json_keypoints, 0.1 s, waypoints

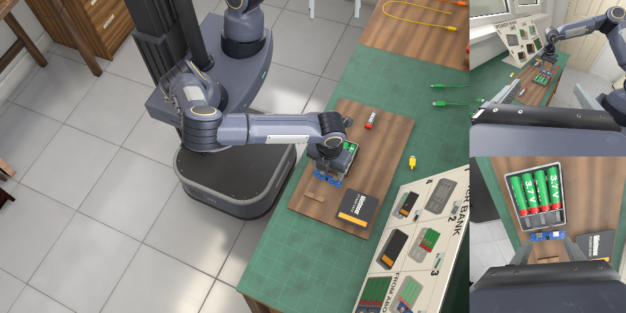R 532 -234 54, 0 0 -100, 100 -9 0, 66. L 407 100 302, 33 -85 -42, -92 -38 4, 110. Base. Camera 749 -836 1270, -34 38 -86, 87 46 -15
{"right": {"points": [532.5, -233.9, 174.2, 489.6, -229.7, 54.3, 575.4, -237.6, 54.2]}, "left": {"points": [367.0, 201.8, 351.8, 346.7, 75.6, 304.0, 466.9, 124.9, 299.4]}, "base": [0.0, 0.0, 0.000]}

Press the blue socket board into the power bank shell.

{"right": {"points": [532.4, -233.2, 161.3, 489.4, -229.2, 41.3, 575.2, -237.2, 41.3]}, "left": {"points": [367.0, 202.4, 351.3, 346.7, 76.1, 303.6, 466.9, 125.5, 299.1]}, "base": [0.3, -0.6, 0.000]}
